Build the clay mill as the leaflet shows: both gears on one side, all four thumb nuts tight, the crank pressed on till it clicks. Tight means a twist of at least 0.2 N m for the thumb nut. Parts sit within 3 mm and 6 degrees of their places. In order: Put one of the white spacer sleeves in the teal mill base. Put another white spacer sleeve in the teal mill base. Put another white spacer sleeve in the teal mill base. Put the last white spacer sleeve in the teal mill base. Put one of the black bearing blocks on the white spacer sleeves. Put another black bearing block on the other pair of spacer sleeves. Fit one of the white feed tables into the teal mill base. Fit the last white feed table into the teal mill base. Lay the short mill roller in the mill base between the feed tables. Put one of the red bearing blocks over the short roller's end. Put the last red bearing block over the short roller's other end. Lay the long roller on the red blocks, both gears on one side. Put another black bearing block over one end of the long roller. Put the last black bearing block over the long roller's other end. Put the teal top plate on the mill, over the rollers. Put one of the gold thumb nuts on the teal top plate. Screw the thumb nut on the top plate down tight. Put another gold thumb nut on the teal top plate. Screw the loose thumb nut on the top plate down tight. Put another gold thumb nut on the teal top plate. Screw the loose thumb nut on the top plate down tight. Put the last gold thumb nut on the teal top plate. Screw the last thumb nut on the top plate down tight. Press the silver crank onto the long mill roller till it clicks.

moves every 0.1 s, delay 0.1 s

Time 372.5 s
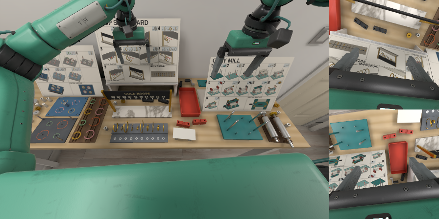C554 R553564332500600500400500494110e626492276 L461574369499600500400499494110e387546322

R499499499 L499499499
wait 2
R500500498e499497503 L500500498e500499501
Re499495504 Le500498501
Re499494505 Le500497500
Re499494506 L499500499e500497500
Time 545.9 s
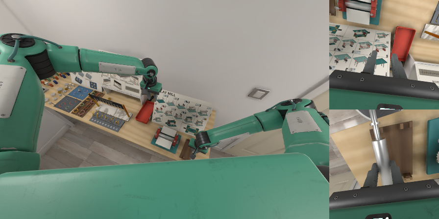C554 R546695303500600500412500547027e624588309 L476632363499600500408499539032e398544326

R470455513500528500500e490491513
R464458516500534500500e483497516
R461461517501535500500
R460469517501536500500
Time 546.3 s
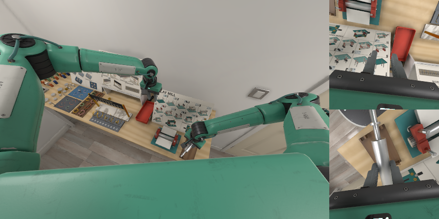C554 R532675310500600500443500583027e618586314 L476632363499600500408499539032e398544326

R460479517500536500500
R459492518500536500500
R457504519501536500500
R456515520501536500500
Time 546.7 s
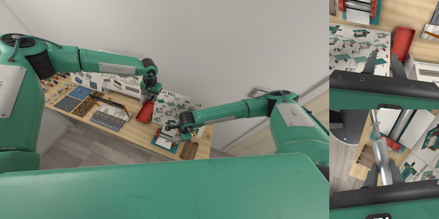C554 R515671318501600500494500600027e605593321 L476632363499600500408499539032e398544326

R457522520501534500500e459527508
R465521516501528500500e465522505
R474516511501521500500
R487508506501511501500
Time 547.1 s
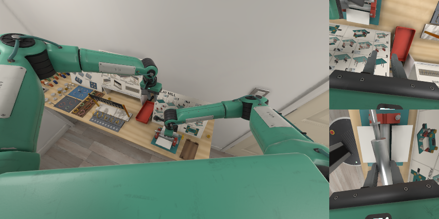C554 R500680325501600500535500594027e590603323 L476632363499600500408499539032e399544325

hold
R501498499
R501498498500500500500
R500499499
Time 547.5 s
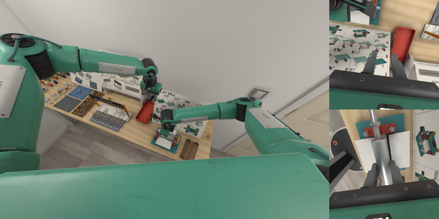C554 R499681326500600500538500593027e589604323 L476632363499600500408499539032e398544326

R500500500
R500507500500501500500
R500514500
R500518499
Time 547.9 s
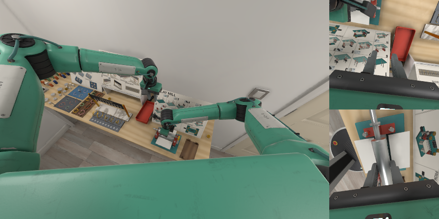C554 R499683326500600500539500592027e589606322 L476632363499600500408499539032e398544326

R500516499
R501511499
R500507499
R500506499
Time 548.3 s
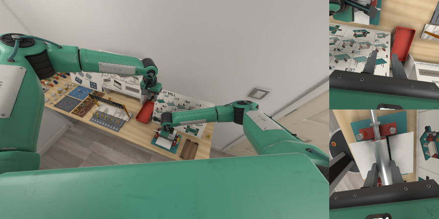C554 R499690326500600500539500592027e588608321 L476632363499600500408499539032e398544326

R500505499
R500502499
hold
hold
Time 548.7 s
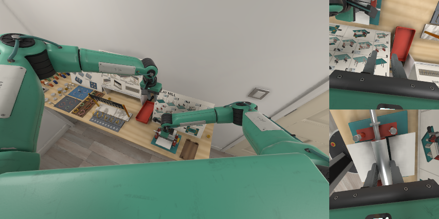C554 R499692326500600500539500592027e588609320 L476632363499600500408499539032e398544326

R500498499
R500499499
R500503499
R500506499
R500504499
R500504499500500500515
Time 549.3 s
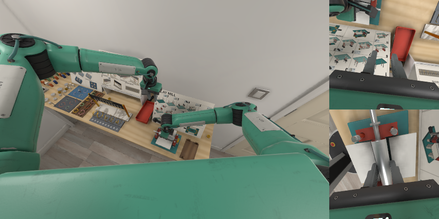C554 R499693327500600500539500592027e587610320 L476632363499600500408499539032e398544326

R500504499500500500513
hold
hold
R500496499
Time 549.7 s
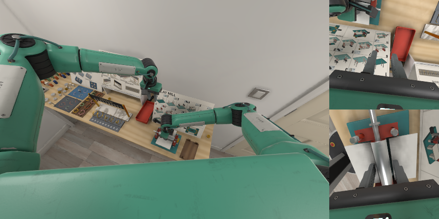C554 R499695326500600500539500592040e587610320 L476632363499600500408499539032e398544326

R500483498
R501469499500501500500
R506458501500505500500
R512453504500510500503
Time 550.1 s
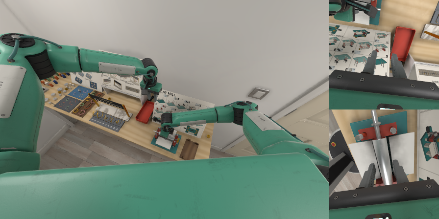C554 R500683327500600500542500591040e590606322 L476632363499600500408499539032e398544326

R523452509500519499500
R532454514500528499495e532477497
R538455516500532500500
R539456516500533500500
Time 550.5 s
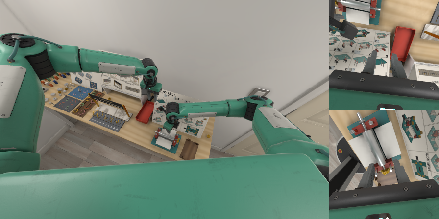C554 R512664332500600500571500570038e603597320 L476632363499600500408499539032e398544326

R539456516500533500500
R539456517500533500500
R540458518500533500500
R541461518499534499500
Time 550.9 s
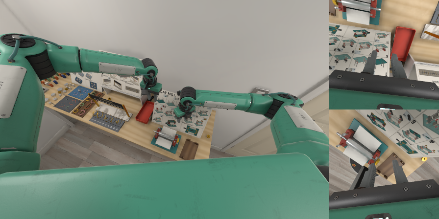C554 R527648339500600501594500534038e618588314 L476633363499600500408499539032e398544326

R545467519499535499500
R548473521500535500500
R552482523500535500500
R553490524500534500500e524485478
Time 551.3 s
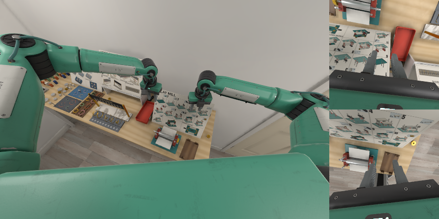C554 R546635348500600500599500483038e631581304 L476633363499600500408499539032e398544326

R553496524500533499500
R554498524500533499500
R554499524500533500500
R554499524500533500500
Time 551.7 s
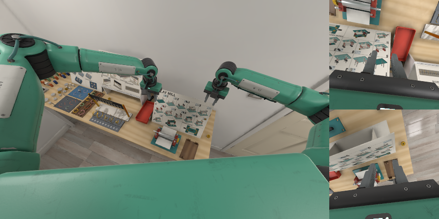C554 R573633360500600499575500434038e639576295 L476632363499600500408499539032e398544326

R553501524500534499500
R550506522501535499500
R541517519501536499500
R532529514500536500500
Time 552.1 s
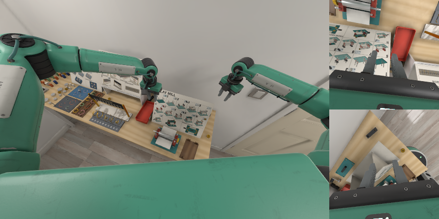C554 R592636369500600500538500408038e642576290 L476632363499600500408499539032e398544326

R519543508500536500500
R509553504500535499500
R502558501500534499500e489521508
R499559500501533499500
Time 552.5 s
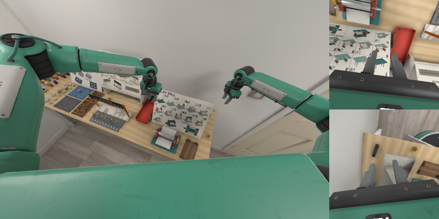C554 R600655373500600499487499401038e640583291 L476632363499600500408499539032e397544326

R498557502501529499500
R496554505501524500500
R493547512501516500500
R491539518501507500500
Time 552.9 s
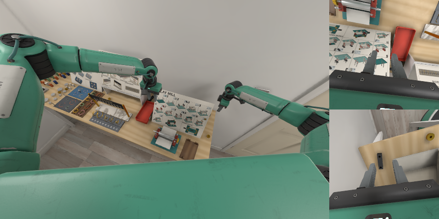C554 R599682376500600500447500415038e633594295 L476632363499600500408499539032e398544326

R490531519500502500500
R492524516
R495513509
hold
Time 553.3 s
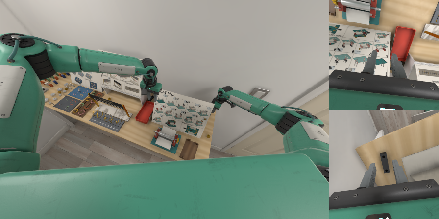C554 R596693382500600499446499416038e624600301 L476632363499600500408499539032e398544325

hold
R499498498
hold
hold
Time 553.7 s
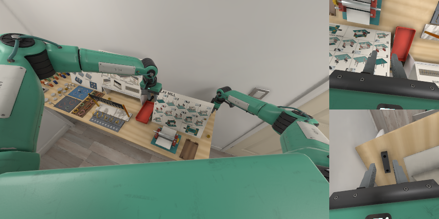C554 R596693382500600499446500416038e624600301 L476632363499600500408499539032e398544326

R498498500
hold
hold
hold
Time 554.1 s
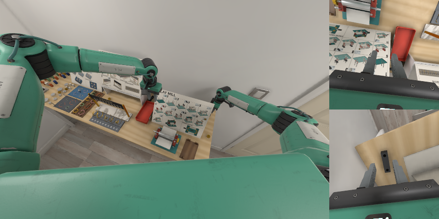C554 R596693382500600499446500416038e624600301 L476632363499600500408499539032e398544326

R499510498501500500500
R500523498
R500530497
R500528498
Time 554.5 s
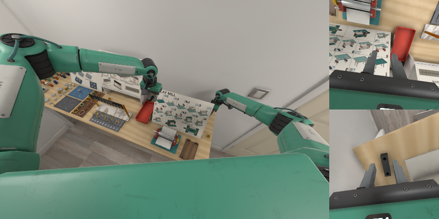C554 R596701382500600500446500416038e621604302 L476632363499600500408499539032e398544326

R499524498
R499520499
R499512499
R499505499
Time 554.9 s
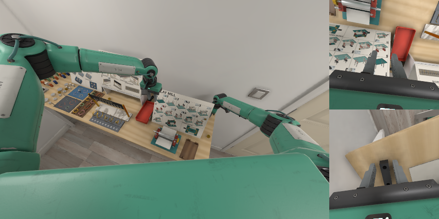C554 R596711382500600500446500416038e616608303 L476632363499600500408499539032e398544326

R499501499
hold
hold
R499498498501500500462
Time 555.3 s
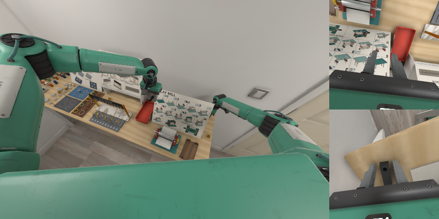C554 R596711382500600500446500416038e616609303 L476632363499600500408499539032e398544326

hold
hold
hold
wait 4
R500498499
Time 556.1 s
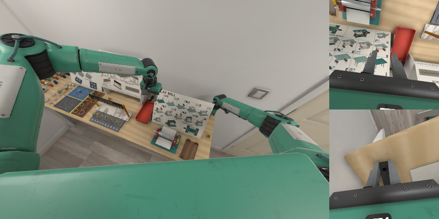C554 R596711382500600501446501416019e616609302 L476632363499600500408499539032e398544326

hold
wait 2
R499484498499499499500
R499468498
R500457496
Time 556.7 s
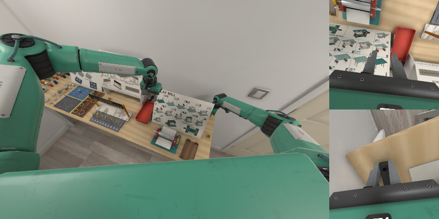C554 R596705382501600500447501415019e619606302 L476632363499600500408499539032e398544325

R500455493
R502455488499498500500e521477493
R504454486499495500500
R503449489499491501500
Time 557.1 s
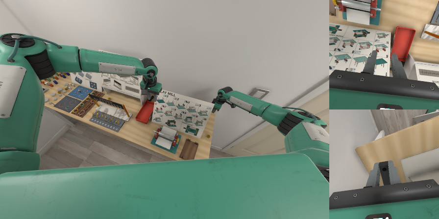C554 R598684377501600500451501413019e630596297 L476632363499600500408499539032e398544326

R501442495500486501500
R499438498500483500500
R498437499500482500500
R498437498499482500500
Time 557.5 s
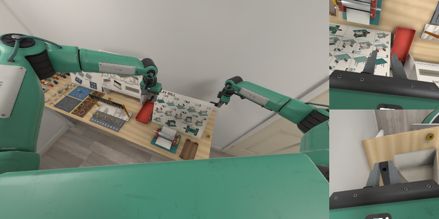C554 R598658377500600500473500404019e637585294 L476632363499600500408499539032e398544326

R496438497499482500500
R488441493500480500500
R478447487500478500500
R465462478500478500500e500488505
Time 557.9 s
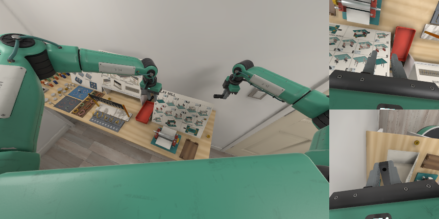C554 R593637375500600500499500400019e640577293 L476632363499600500408499539032e398544326

R454478472499479500500e497494507
R448491469499480500500
R446497468499481500500
R446500467500482500500 L499500499
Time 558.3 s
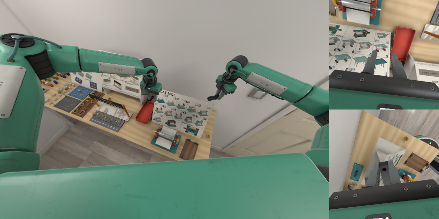C554 R573631363501600500529500404019e638576296 L476632363499600500408499539032e398544326

R446501467500483500500
R446507468499482500500
R448513469499481500500
R452523471500481500500e479516519
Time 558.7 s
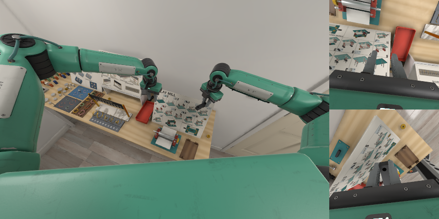C554 R548636348501600500556499417019e631582304 L476632363499600500408499539032e398544326

R456531473500482501500e477518517
R460538475499482501500
R463542477500482500500
R465545478500482500500
